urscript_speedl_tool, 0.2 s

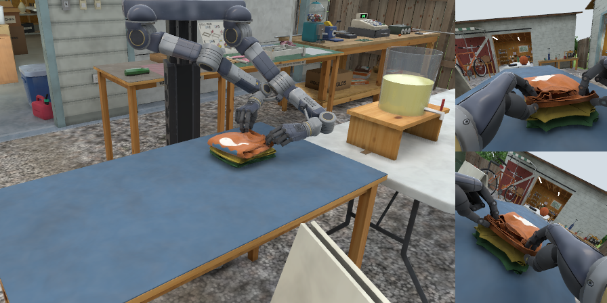R 96 578 1511, -13 85 -51, -49 -50 -71, 13, tips 15 34 124, 24 62 126, 6 62 125, -10 41 63, -22 40 57. L 180 577 1397, -75 65 8, 52 52 68, 13, tips 14 -33 124, 23 -61 125, 6 -62 126, -10 -40 65, -22 -39 57. Base. Camera 639, 1 41 91, 100 -3 0

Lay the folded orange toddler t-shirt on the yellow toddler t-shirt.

speedl(in_tool([0.000, -0.010, -0.004, 0.11, -0.02, -0.09]), a=5) # right
rq_move(191) # right
set_thumb([-0.001, -0.016, -0.001]) # right
set_index([-0.001, 0.011, -0.001]) # right
set_middle([0.000, 0.008, 0.000]) # right
set_ring([0.000, 0.000, 0.000]) # right
set_little([0.000, 0.000, 0.000]) # right
speedl(in_tool([0.000, 0.004, 0.003, -0.04, 0.00, -0.07]), a=5) # left
rq_move(188) # left
set_thumb([-0.003, 0.025, -0.001]) # left
set_index([0.002, -0.012, -0.003]) # left
set_middle([-0.001, 0.005, 0.001]) # left
set_ring([0.000, 0.000, 0.000]) # left
set_little([0.000, 0.000, 0.000]) # left
set_base([0.000, 0.000, 0.00])
